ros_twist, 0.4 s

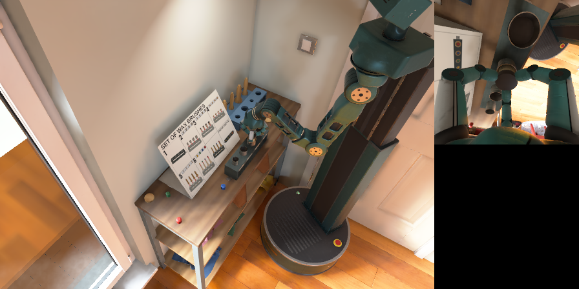R 307 -266 116, 0 0 -100, -32 95 0, 32, tips 0 -25 135, 21 12 135, -20 12 135. Base. Camera 915 521 1233, -30 -56 -77, -89 46 1

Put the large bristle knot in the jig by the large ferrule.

twist: {linear: {x: 0.000, y: 0.000, z: -0.033}, angular: {x: 0.00, y: 0.00, z: 0.00}}
gripper: {position: 0.017}
thumb: {thumb_x: 0.000, thumb_y: 0.000, thumb_z: 0.000}
index: {index_x: 0.004, index_y: 0.002, index_z: 0.003}
middle: {middle_x: -0.004, middle_y: 0.002, middle_z: 0.000}
cmd_vel: {linear: {x: 0.000, y: 0.000}, angular: {z: 0.000}}
